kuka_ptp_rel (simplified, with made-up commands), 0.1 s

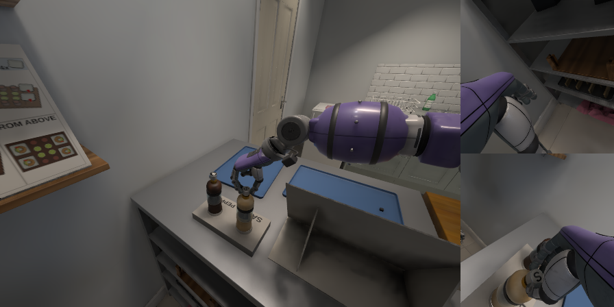R joints 120 44 -109 96 112 -46 -21, 510 -96 1098, 0 -1 -100, 44 90 -1, 18, tips 15 31 124, 23 63 125, 6 64 125, -10 41 58. L joints -7 5 -7 91 -22 -37 40, 304 200 655, 0 -1 -100, -96 -30 0, 96, tips 15 12 123, 21 -106 124, 4 -106 125, -13 -107 122. Torso joints 508. Base. Head -6 29. Camera 129 -9 1431, 87 -9 -48, -10 -100 0

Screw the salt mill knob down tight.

R: PTP_REL {A1 3.45, A2 -0.74, A3 -4.29, A4 3.15, A5 -7.75, A6 2.31, A7 15.14}
R: GRIP(2.9)
L: PTP_REL {A1 -0.01, A2 -0.03, A3 0.00, A4 -0.09, A5 -0.05, A6 0.04, A7 0.02}
